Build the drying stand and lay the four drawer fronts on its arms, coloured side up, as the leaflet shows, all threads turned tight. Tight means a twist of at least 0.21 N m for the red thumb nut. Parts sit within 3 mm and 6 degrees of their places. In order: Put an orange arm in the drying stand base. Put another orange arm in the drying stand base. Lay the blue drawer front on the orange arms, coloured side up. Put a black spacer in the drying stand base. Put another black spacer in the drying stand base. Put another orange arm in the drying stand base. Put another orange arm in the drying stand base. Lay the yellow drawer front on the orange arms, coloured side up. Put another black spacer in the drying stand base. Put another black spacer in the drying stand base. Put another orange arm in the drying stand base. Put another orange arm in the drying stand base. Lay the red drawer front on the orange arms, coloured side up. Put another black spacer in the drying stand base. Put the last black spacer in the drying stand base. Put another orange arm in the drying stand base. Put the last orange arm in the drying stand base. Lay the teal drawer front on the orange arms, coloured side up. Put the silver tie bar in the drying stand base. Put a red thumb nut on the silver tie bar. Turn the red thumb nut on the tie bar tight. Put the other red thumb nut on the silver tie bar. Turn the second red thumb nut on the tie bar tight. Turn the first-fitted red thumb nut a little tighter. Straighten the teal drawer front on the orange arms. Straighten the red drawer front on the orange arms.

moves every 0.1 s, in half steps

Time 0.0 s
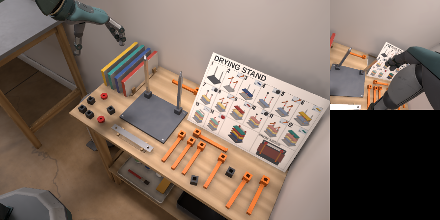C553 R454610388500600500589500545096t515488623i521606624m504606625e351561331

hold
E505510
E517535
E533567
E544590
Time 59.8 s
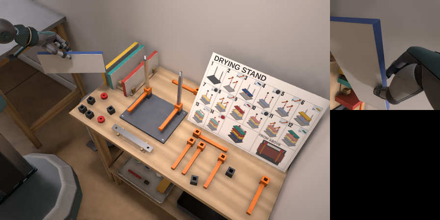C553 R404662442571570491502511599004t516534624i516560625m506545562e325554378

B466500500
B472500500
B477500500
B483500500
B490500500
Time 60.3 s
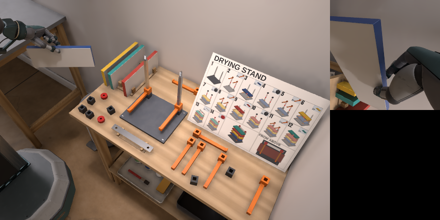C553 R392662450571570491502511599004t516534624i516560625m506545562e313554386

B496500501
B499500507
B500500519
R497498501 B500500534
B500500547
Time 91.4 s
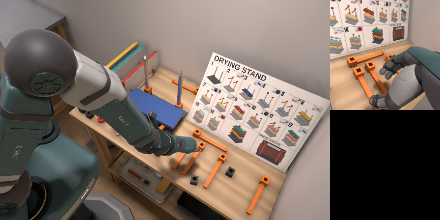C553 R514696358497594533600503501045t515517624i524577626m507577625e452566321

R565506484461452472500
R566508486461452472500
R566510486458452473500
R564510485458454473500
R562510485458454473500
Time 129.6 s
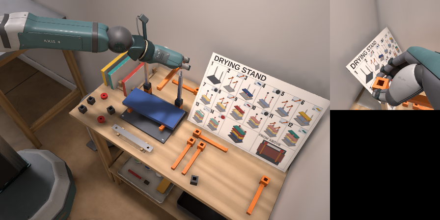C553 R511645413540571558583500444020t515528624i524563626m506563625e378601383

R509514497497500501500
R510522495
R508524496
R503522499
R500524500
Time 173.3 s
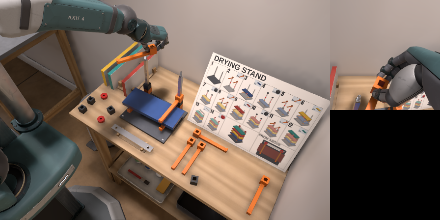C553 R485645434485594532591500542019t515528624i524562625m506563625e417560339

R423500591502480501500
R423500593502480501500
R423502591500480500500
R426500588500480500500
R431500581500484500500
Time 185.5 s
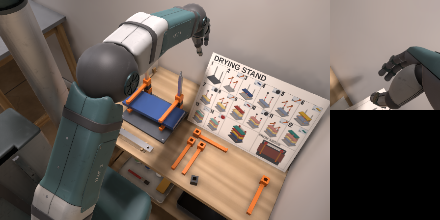C553 R531645432521598506528488595036t515521624i524572626m506572625e475574324

B501500517
B501500533
R492500504 B500500546
B500500558
R498498499 B500500566
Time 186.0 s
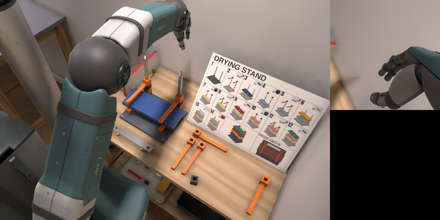C553 R512645442519598509516488598036t515521624i524572626m506572625e470574329

B500500573
R497500501501498498500 B500500577
B500500578
R500500500500500500500 B500500577
B500500573
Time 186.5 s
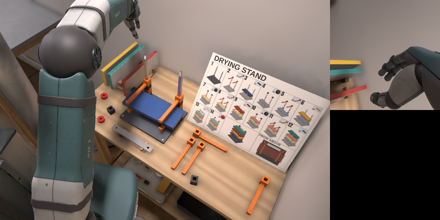C553 R470645456517598514491488599036t515521624i524572626m506572625e456574336

B500500565
R501498499 B500500556
B500500544
B500500531
R502500499 B500500517
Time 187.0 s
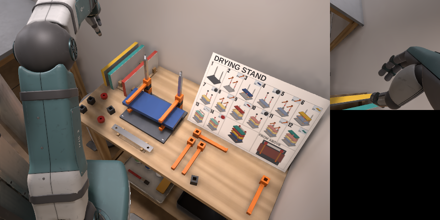C553 R432645459514598517471488595036t515521624i524572626m506572625e445574339

hold
R504500499
hold
hold
hold
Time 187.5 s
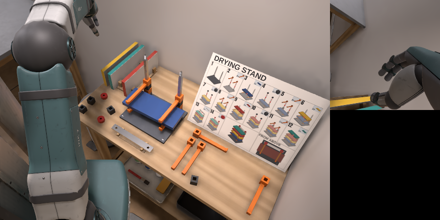C553 R431645459514598517470488595036t515521624i524572626m506572625e445574339

R506526508503488488500t500505500i499495500m500496500
R511556517506476475500
R516586526505466465500t500502500i500499500m500499500
R518596529507462461500t500506499i500497499m500498499
R520600528509460457500t500502500i500499500m500498500
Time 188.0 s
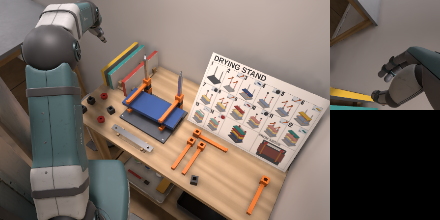C553 R435660464531592525448494585028t515526624i524568625m506569625e445581345

R520598525509460457500t500505499i500496499
R519590524507464461500t501510498i499494499m500495499
R516578520507470467500t500499500i500501500m501500500
R514562517506476472500t499495501
R510544513504482479500m500502501
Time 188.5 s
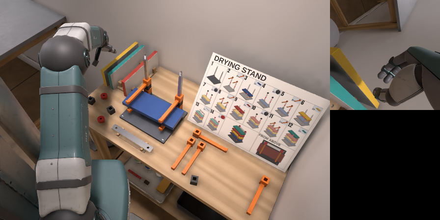C553 R440680470547578542427508568019t516531623i523565625m506566624e445593354

R505524506503490488500
R501508502502496496500
hold
hold
hold
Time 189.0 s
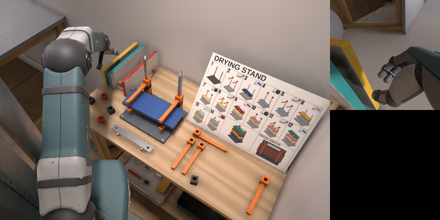C553 R441684472550573546423513563026t515526624i524567625m506567625e445595356

R507522505500502500500
R514544512
R518554516500502500500
R515544519500502500500
R512532516500502500500
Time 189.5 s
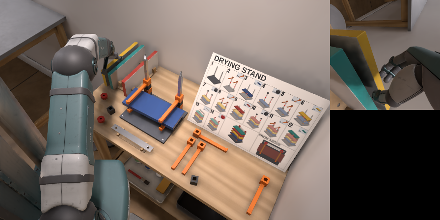C553 R444694475551573545424513564026t515526624i524567625m506567625e446603360

R508526514
R506520511
R505516506500502500500
R502508503
hold
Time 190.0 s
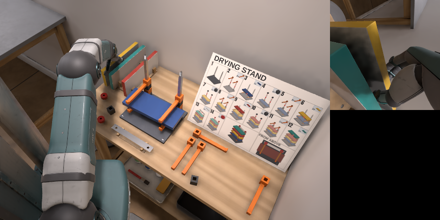C553 R446698477551574544425513565026t515526624i524567625m506567625e446608362

R500500500
hold
Rt500506500i500495500m500495500
Rt500510500i500490500
Rt500504500i500496500m500495500
Rt500499500i500501500m500495500
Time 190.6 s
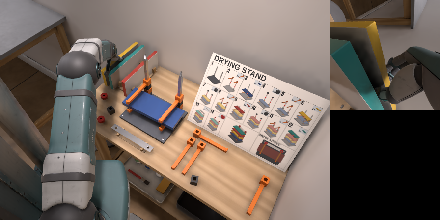C553 R446698478551573544425513565016t515531625i524562626m506563625e446609362

Rt500501500i500499500m500499500
Rt502514496i499492498m500495497
Rt503526491i498487496m499490495
Rt504532486i497484494m499486493
R500498500t504530487
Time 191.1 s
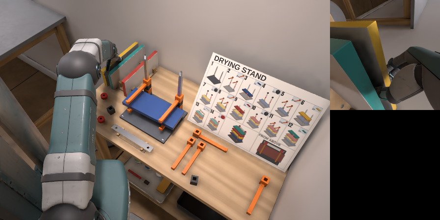C553 R446698478551573544425513565013t515534624i524561625m506561625e446609362

R500490500
R502480499
R502468499t503527488
R502462499t503526489m500487494
R502450499i498485495m500488495
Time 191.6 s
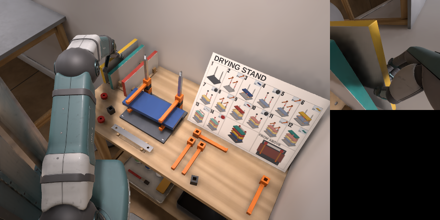C553 R445693478551573544425513565012t515534624i523561625m506561625e446606361

R502442499t503525490i498486495
R502426499
R502418499t502523491
R502420499t502522491i498487495m498488494
R502432499t502522492m498489495
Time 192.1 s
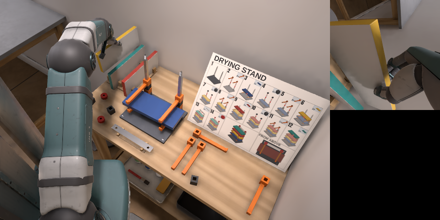C553 R446674477551573544425513565013t515534624i525561626m506562625e446596356

R502458499t502521492
hold
R500498500
Rt502522491
R503496498501502502500
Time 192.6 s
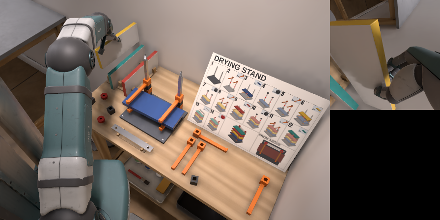C553 R446671478551574544425513565013t515534624i525561626m506562625e446594355

R512484486507506505500
R523472471512510508500t503523491i497486495m500488494
R536456456518516514500
R546446446522522518500
R553438438526524523500
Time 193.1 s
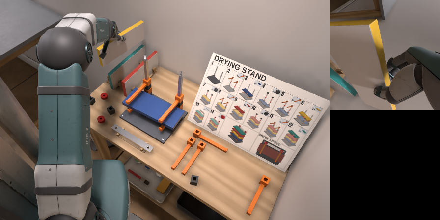C553 R453661468549573548434494575013t515534624i524561625m507561625e449582347

R556434432530526525500
R561432429531526526500
R564434426531524526500
R567438424534524527500
R570444421538524529500
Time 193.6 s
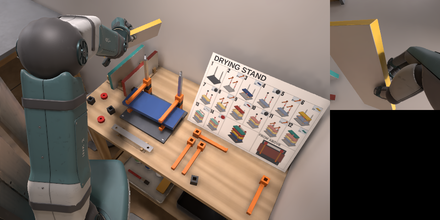C553 R468645450543568559457458580012t515534624i524561625m507561625e454566328

R572456417541524529500
R575468415542524530500
R578482412544522529500
R580494411546522530500
R580508414548520528500
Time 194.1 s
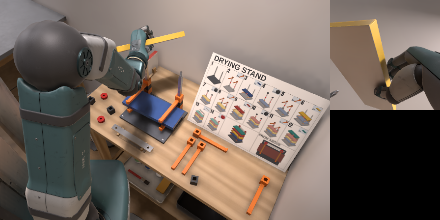C553 R487638428540553575488422561012t514534624i524560625m507562625e459561319

R580516414548518526500
R575522415547516521500
R572522420545514518500
R563520432540510515500
R552518446532508511500
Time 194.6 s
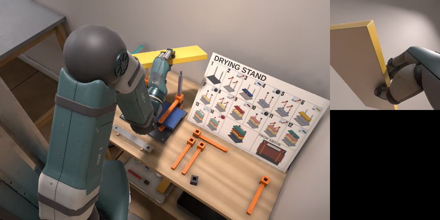C553 R502642410541531586507405530012t513534624i524560625m507562625e470569328

R532512470519504505500
R514506489
Rt506524491m499487494
hold
hold
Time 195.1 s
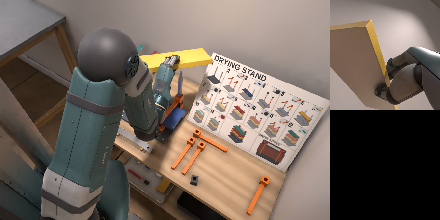C553 R506643406542524587510403522012t513533624i524559625m507562625e474572331

R502498499501500502500
B500500497
B500500488
B500500473
R503500497t507523491 B500500458
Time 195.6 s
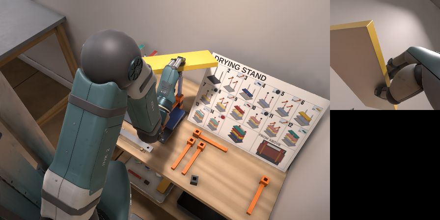C553 R512643403546524585512403521012t513533624i524559625m507562625e476572330

B500500446
B500500436
R501498499 B500500429
B500500424
B500500421
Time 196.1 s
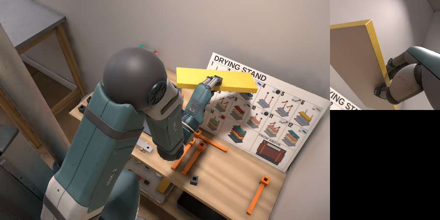C553 R537643383563524573516403518012t514533624i524560625m507562625e486572319

B500500422
B500500426
B500500432
B500500441
B500500453
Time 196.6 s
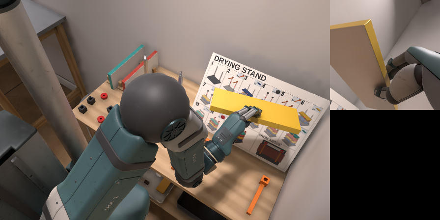C553 R560643352581524553521403513012t514533624i524560625m507562625e494572305

B500500466
R498498499 B500500480
R497498501 B499500492
B495500499
B488500501
